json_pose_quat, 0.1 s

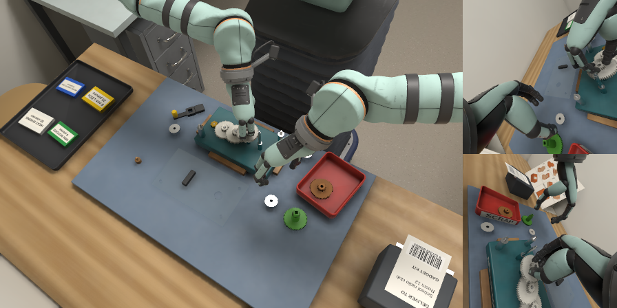R 391 26 920, 0 -1 -100, 83 56 -1, 8, tips 13 29 104, 18 49 106, 3 49 105. L 461 141 949, 1 -1 -100, -83 56 -2, 49, tips 13 -8 104, 18 -69 105, 3 -70 105. Base. Camera 734 285 1558, -37 -34 -86, -55 83 -10
{"right": {"position": [0.391, 0.026, 0.920], "rotation": [0.000, -0.467, -0.884, 0.003], "gripper": 0.008, "thumb": [0.013, 0.029, 0.104], "index": [0.018, 0.049, 0.106], "middle": [0.003, 0.049, 0.105]}, "left": {"position": [0.461, 0.141, 0.949], "rotation": [0.004, -0.467, 0.884, -0.009], "gripper": 0.049, "thumb": [0.013, -0.008, 0.104], "index": [0.018, -0.069, 0.105], "middle": [0.003, -0.070, 0.105]}, "base": [0.000, 0.000, 0.000]}

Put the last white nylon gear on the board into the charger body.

{"right": {"position": [0.391, 0.027, 0.920], "rotation": [0.000, -0.466, -0.885, 0.000], "gripper": 0.000, "thumb": [0.015, 0.042, 0.099], "index": [0.017, 0.038, 0.101], "middle": [0.003, 0.046, 0.104]}, "left": {"position": [0.479, 0.178, 0.928], "rotation": [0.004, -0.468, 0.884, -0.007], "index": [0.018, -0.070, 0.105]}, "base": [0.000, 0.000, 0.001]}
